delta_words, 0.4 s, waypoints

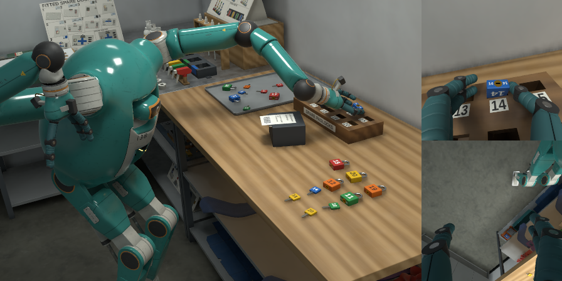R -396 565 1143, 0 100 0, 39 0 92, 126, tips 0 -75 146, 12 74 147, -12 74 147. L 449 744 1685, 82 45 36, 29 23 -93, 52, tips 0 36 146, 12 -33 147, -12 -33 146. Base. Camera 818, -3 45 89, 100 8 0

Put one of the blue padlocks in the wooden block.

R right 0 L up 4 away 2 tipaway 0 close 17t500494499i500500500m500499500 B500500500
